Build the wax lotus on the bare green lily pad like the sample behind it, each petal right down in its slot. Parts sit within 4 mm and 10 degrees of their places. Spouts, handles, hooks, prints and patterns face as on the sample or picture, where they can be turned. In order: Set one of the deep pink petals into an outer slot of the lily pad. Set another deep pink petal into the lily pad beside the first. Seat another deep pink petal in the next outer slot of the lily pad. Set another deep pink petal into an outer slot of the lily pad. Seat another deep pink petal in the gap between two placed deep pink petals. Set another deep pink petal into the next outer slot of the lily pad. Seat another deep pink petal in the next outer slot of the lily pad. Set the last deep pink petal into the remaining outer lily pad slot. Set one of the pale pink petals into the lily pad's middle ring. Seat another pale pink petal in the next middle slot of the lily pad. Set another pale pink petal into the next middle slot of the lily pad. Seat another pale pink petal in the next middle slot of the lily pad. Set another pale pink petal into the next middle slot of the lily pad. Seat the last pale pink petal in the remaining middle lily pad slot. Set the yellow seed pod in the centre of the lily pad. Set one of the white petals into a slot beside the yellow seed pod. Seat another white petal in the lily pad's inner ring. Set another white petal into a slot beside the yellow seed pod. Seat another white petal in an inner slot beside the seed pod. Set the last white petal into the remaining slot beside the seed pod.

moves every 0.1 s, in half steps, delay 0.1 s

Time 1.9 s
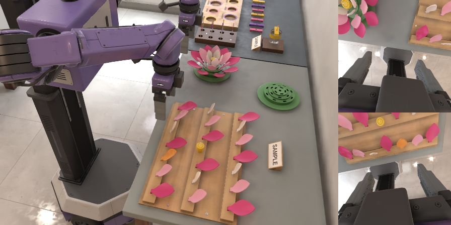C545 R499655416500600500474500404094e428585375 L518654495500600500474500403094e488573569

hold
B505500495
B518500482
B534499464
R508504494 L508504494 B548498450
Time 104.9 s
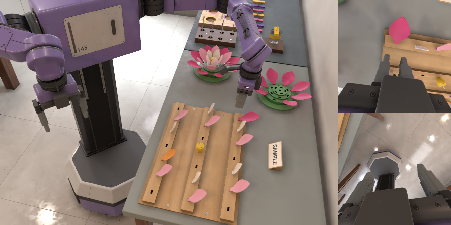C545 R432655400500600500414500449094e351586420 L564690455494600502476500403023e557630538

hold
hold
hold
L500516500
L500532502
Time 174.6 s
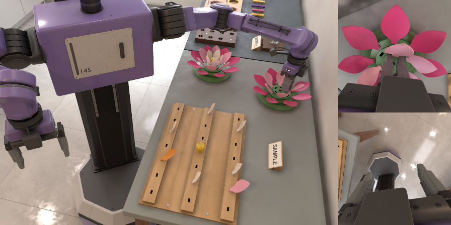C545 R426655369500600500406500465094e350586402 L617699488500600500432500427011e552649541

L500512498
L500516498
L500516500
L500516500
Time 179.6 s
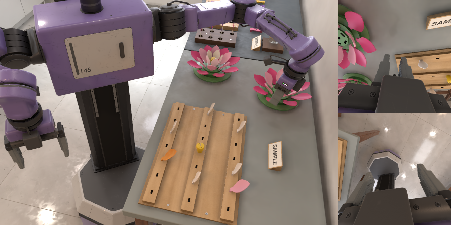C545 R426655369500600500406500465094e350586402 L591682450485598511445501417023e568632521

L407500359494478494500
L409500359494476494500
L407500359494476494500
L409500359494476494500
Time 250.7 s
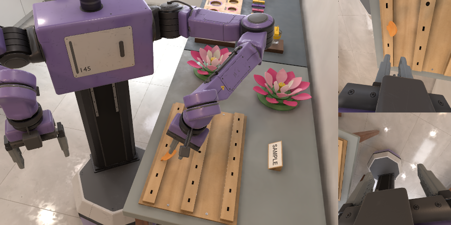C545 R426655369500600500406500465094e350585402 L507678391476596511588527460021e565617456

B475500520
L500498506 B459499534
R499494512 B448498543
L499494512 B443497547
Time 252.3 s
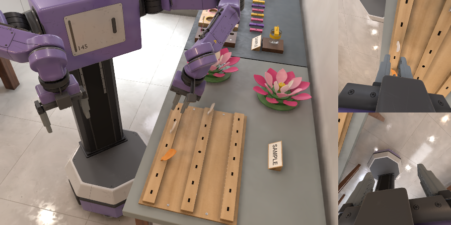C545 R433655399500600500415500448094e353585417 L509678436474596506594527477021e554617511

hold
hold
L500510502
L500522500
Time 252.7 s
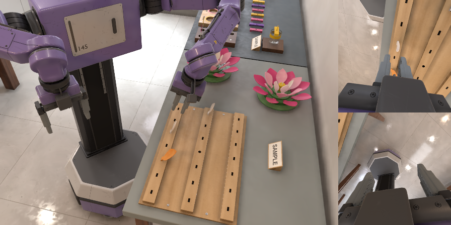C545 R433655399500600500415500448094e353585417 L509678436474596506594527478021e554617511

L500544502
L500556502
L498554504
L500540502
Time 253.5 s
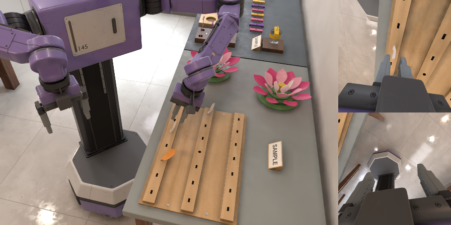C545 R433655399500600500415500448094e353585417 L509689437474596506594527477021e554622510

hold
L498510500
L494520500
L490534502
L490538502
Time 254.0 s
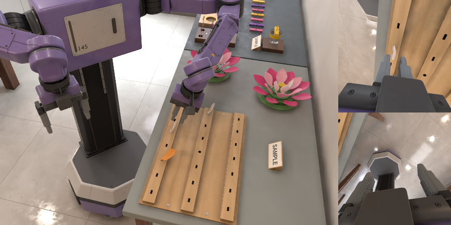C545 R433655399500600500415500448094e353585417 L509691437474596506594527478021e554623510

L490536502
L492528502
L496518502e500516498
L498508502
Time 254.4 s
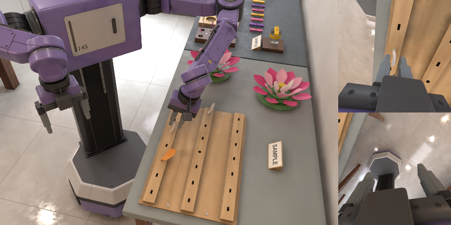C545 R433655399500600500415500448094e353585417 L507697437474596506594527478021e554625509

hold
L500500500500500500480
hold
hold
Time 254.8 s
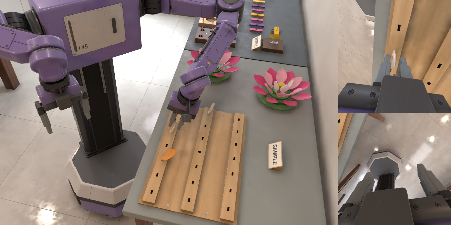C545 R433655399500600500415500448094e353585417 L507698437474596506594527477007e554626509

hold
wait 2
L500490500
L500476500
L500452500
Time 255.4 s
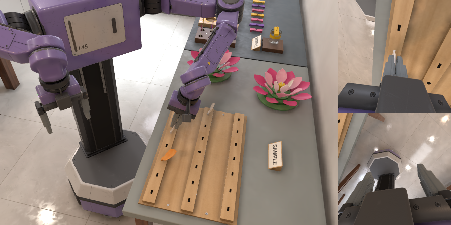C545 R433655399500600500415500448094e353585417 L507697437474596506594527477006e554626509

L500430500
L502402502
L508384506
L533384520e506456540
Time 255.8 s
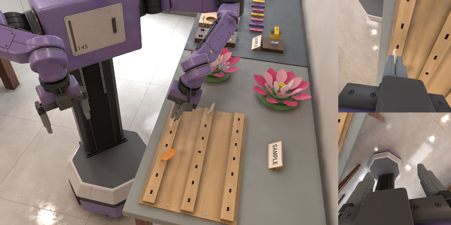C545 R433655399500600500415500448094e353585417 L507684437474596506594527478006e554621510

L564402539e511472561
L599434559
L623460572
L636482579
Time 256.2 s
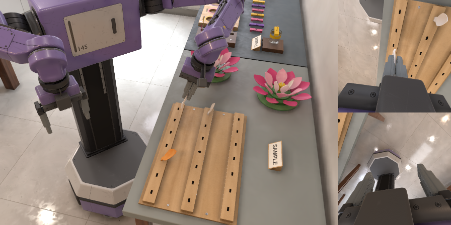C545 R433655399500600500415500448094e353585417 L519668444474596506594527478006e555615519

L640494581502498500500
L640500581502488498500
L638502581500476498500
L640502579500456496500
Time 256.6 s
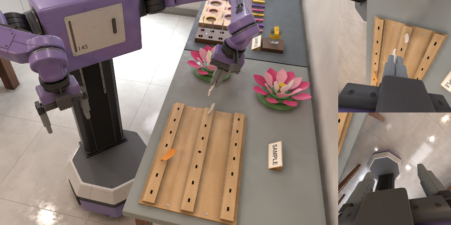C545 R433655399500600500415500448094e353585417 L543666457474596505594527481006e557617537

L640502579502440496500
L642504577502424494500
L642504577502418494500
L644504577504412494500
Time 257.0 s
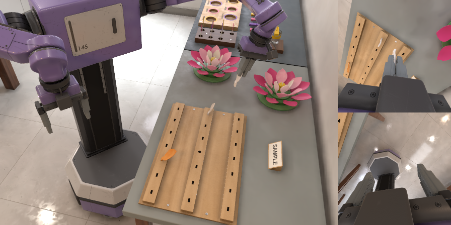C545 R433655399500600500415500448094e353585417 L567667470476597496596525516006e556621551

L644502579504412496500
L644502579504414496500
L644504579504418496500
L642510579504428496500
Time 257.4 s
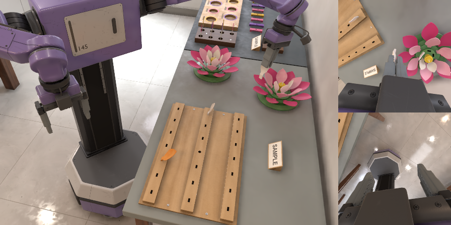C545 R433655399500600500415500448094e353585417 L591667484482597486575523562006e553623559

L634518577504442496500
L611538565504462496500
L582558548502478496500
L547580526
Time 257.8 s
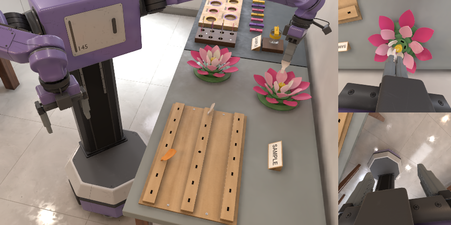C545 R433655399500600500415500448094e353585417 L613670496488598483552521583006e554623557

Re498500500 L521592513e502520494
L506582504
L502562502
L500532502
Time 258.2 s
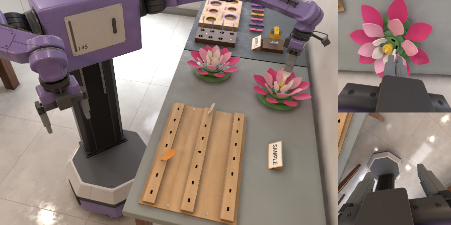C545 R433655399500600500415500448094e353585417 L617685498489598483550520584006e555625555

hold
hold
L500500500
hold
hold
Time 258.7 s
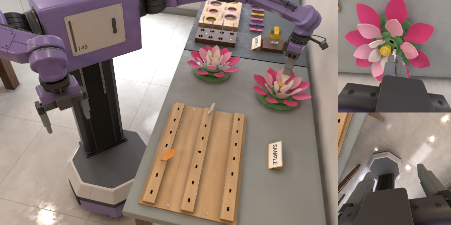C545 R433655399500600500415500448094e353585417 L617687498490598483550520584006e555626556

L500504498
L500508496
L498512496
L500514498
L500514500
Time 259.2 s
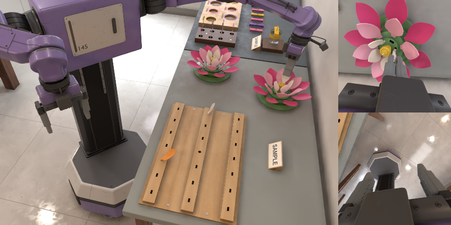C545 R433655399500600500415500448094e353585417 L617689498489598483550520584006e555626555

L500514502
L498514500
L500514500
L500514500
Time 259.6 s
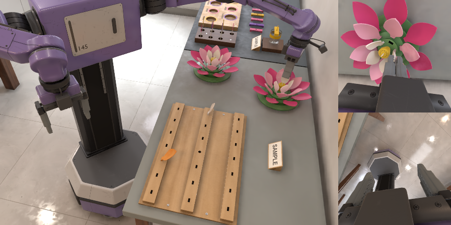C545 R433655399500600500415500448094e353585417 L617691498489598483550520584006e555627555

L500514500
L500516500
L500516500
hold
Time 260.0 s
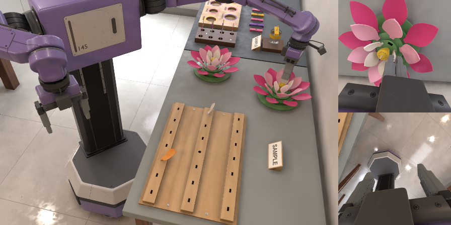C545 R433655399500600500415500448094e353585417 L617693498490598483551520584006e555627555

L500508500
hold
hold
L502502500
hold
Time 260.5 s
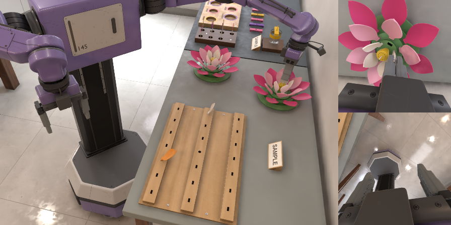C545 R433655399500600500415500448094e353585417 L617694498490598483551520584006e555627554

hold
hold
L500500500500500500500
hold
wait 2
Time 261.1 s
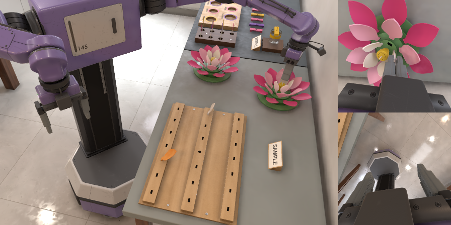C545 R433655399500600500415500448094e353585417 L617694498489598483551520584006e555627554

L500500500500500500510
L500500500500500500507
hold
hold
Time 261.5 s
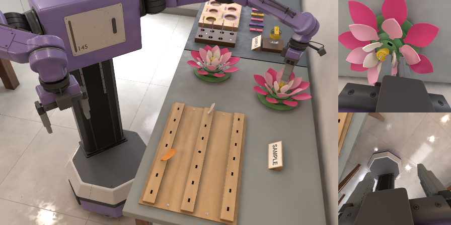C545 R433655399500600500415500448094e353585417 L617694498489598483551520584012e555627554

L500498500
L502490502
L504478506
L504456508
L496438506500502500508
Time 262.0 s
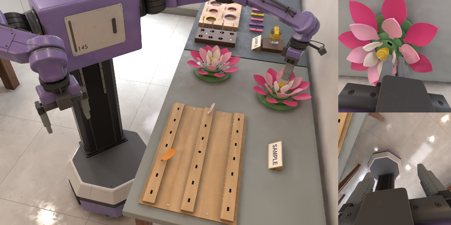C545 R433655399500600500415500448094e353585417 L618692498489598483551520584013e555627554

L470438491500508500500
L439450471500518500500
L406470451500536500500
L383484436498554502500
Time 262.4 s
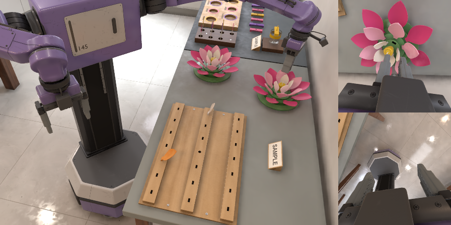C545 R433655399500600500415500448094e353585417 L614683497489598483554520582021e554626558

L367494427498568504500
L361498425498574506500
L361500425498578506500
L361500425498578506500
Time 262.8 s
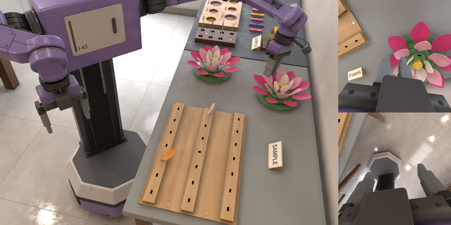C545 R433655399500600500415500448094e353585417 L592681486483598488579521557021e553626560

L361502427498580506500
L361502427498578506500
L363506427498578506500e517488439
L367512429500570506500e518492425
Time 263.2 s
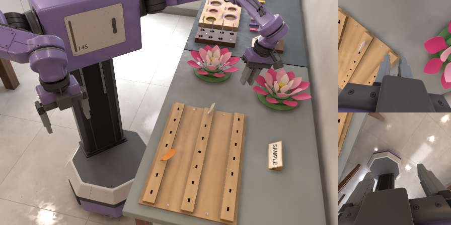C545 R433655399500600500415500448094e353585417 L569681473476597497596524515021e555624554

L383528438500556506500e513494429
L406540449500536504500e509496438
L442544467500520502500e506506460
L469538482e503508476
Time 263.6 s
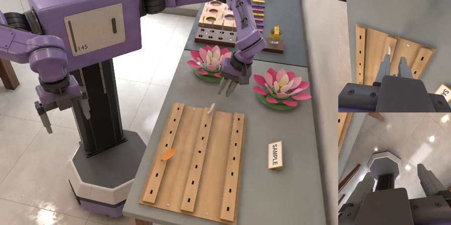C545 R433655399500600500415500448094e353585417 L548684462474596506595526481021e557622542

hold
hold
L500502500
hold
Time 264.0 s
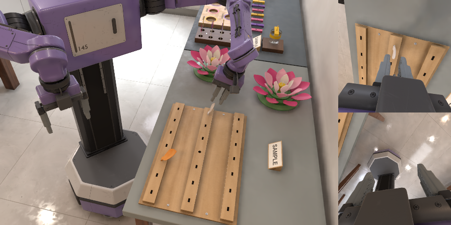C545 R433655399500600500415500448094e353585417 L544689460474596507594527477021e558623539

hold
L496516500
L492530502
L488542503
L490542504
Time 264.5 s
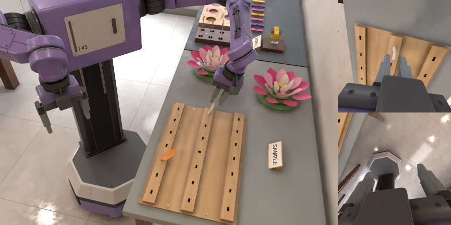C545 R433655399500600500415500448094e353585417 L544692460474596507594527477021e558624539

L492532502
L494520502
hold
hold
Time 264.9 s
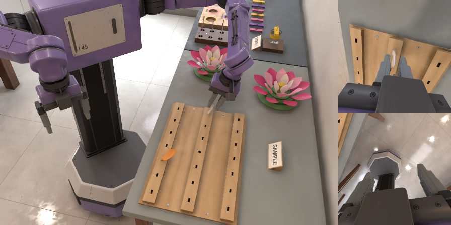C545 R433655399500600500415500448094e353585417 L542698460474596507594527477021e558625538

L500500500
L500500500500500500480
hold
hold
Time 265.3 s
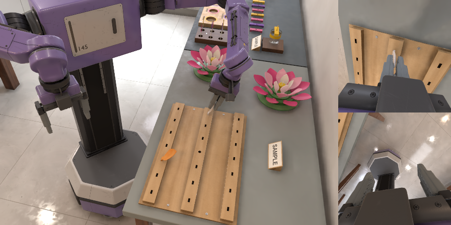C545 R433655399500600500415500448094e353585417 L542698460474596507594527477006e558625538

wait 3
L500490500
L500476500
L500450500
L500426500
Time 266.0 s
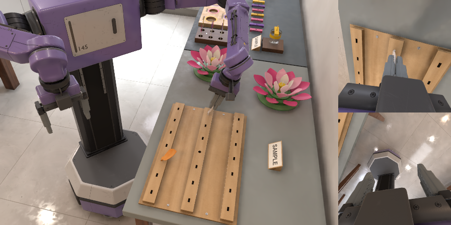C545 R433655399500600500415500448094e353585417 L542697460474596507594527477006e558625539

L502396502500498500500
L508380506500492500500
L529388527500468500500
L552410551500442500500
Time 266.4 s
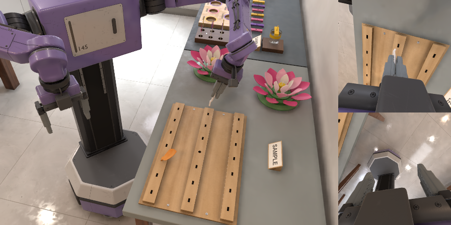C545 R433655399500600500415500448094e353585417 L542681461474597506594526479006e557621541

L571442566500412498500
L581464570502392498500
L585484568504382498500
L589494566504380498500
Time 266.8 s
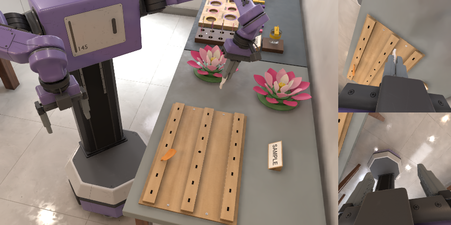C545 R433655399500600500415500448094e353585417 L553668470476597494594525522006e554622556

L593498563504378498500
L597500561504378498500
L601500557504378498500e476522543
L604502553504380498500e483512529
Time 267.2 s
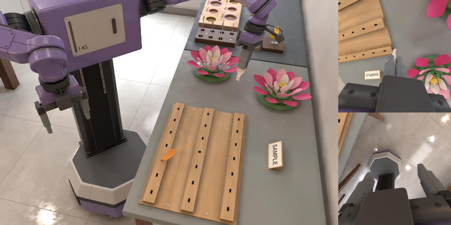C545 R433655399500600500415500448094e353585417 L569667481486597481556524580006e549630569

L608502549506380498500e489502517
L610502545506380498500
L614506544504382500500
L614514540504390500500
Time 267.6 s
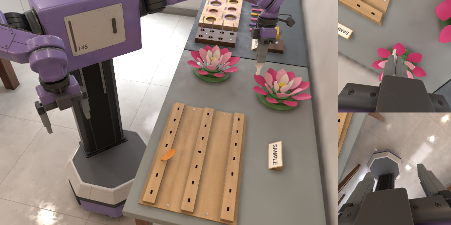C545 R433655399500600500415500448094e353585417 L587667490501598479489521597006e546631573

L602534535502416500500
L585552526502446500500
L551578516502474498500
L524592505
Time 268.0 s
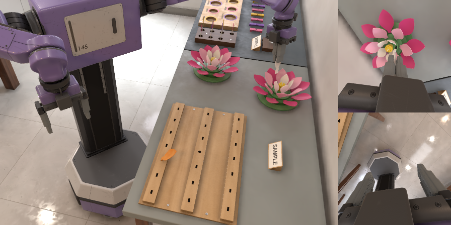C545 R433655399500600500415500448094e353585417 L605672496511598484439519577006e548630570

L506584500500498498500
L500562500
L500532500
L498514500
